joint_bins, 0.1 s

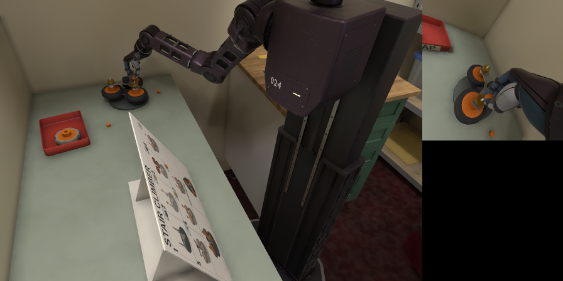R joints -13 36 66 81 23 -72 7, 196 -680 137, 0 0 -100, 39 -92 0, 7, tips 13 29 104, 20 48 106, 5 49 105, -8 35 47, -18 35 42. Torso joints 798. Base. Camera 629 372 746, -47 -60 -65, -80 61 2

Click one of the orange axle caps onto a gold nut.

128 127 128 128 128 130 128 0 128 128 128 128 128 128 128 128 128 128 128 128 128 128 128 128 128 128 128
